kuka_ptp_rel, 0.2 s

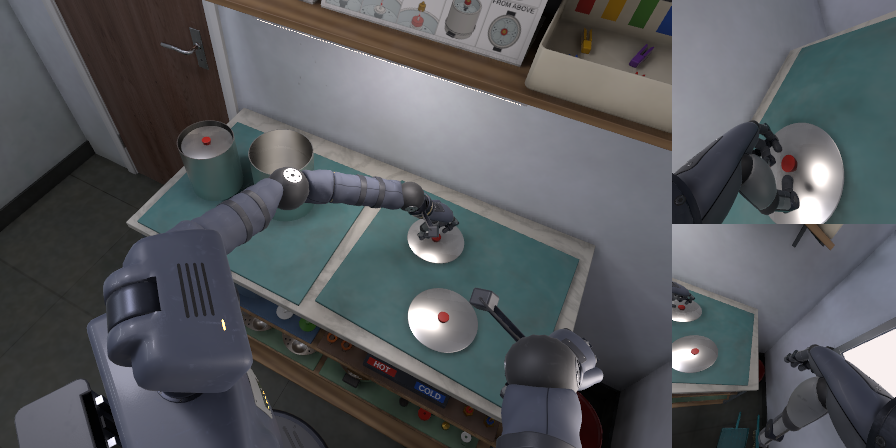R joints -12 138 33 114 110 -56 51, 488 -235 435, 0 0 -100, 100 0 0, 96, tips 15 -12 123, 21 106 124, 4 106 125, -13 107 122, -28 104 102. L joints 76 25 -99 47 78 -36 20, 746 217 41, -1 0 -100, -98 18 1, 22, tips 16 -21 106, 17 -72 107, 6 -44 75, -10 -40 66, -21 -39 60. Torso joints 732. Base. Camera 109 -280 1113, 31 51 -80, 86 -52 1

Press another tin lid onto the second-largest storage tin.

R: PTP_REL {A1 -0.03, A2 0.07, A3 0.03, A4 -0.01, A5 0.01, A6 0.01, A7 0.04}
L: PTP_REL {A1 -0.23, A2 -0.54, A3 0.18, A4 -0.89, A5 0.32, A6 0.09, A7 -0.56}
L: GRIP(22.3)
